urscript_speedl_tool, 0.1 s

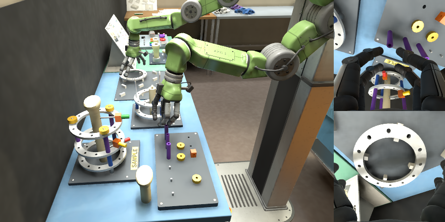R -196 526 1248, -12 99 6, -44 0 -90, 126, tips 18 -95 132, 18 95 133, -18 95 133, -18 -95 133. L -17 469 668, -23 97 -11, 45 0 -89, 22, tips 18 19 146, 18 -19 146, -18 -19 146, -18 19 146. Base. Camera 564, 0 54 84, 100 0 0

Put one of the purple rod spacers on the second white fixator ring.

speedl(in_tool([0.000, 0.000, 0.000, 0.00, 0.00, 0.00]), a=5) # right
rq_move(0) # right
set_thumb([0.000, 0.000, 0.000]) # right
set_index([0.000, 0.000, 0.000]) # right
set_middle([0.000, 0.000, 0.000]) # right
set_ring([0.000, 0.000, 0.000]) # right
speedl(in_tool([0.007, 0.003, 0.065, 0.00, 0.00, 0.00]), a=5) # left
rq_move(209) # left
set_thumb([0.000, 0.000, 0.000]) # left
set_index([0.000, 0.000, 0.000]) # left
set_middle([0.000, 0.000, 0.000]) # left
set_ring([0.000, 0.000, 0.000]) # left
set_base([0.000, 0.000, 0.00])
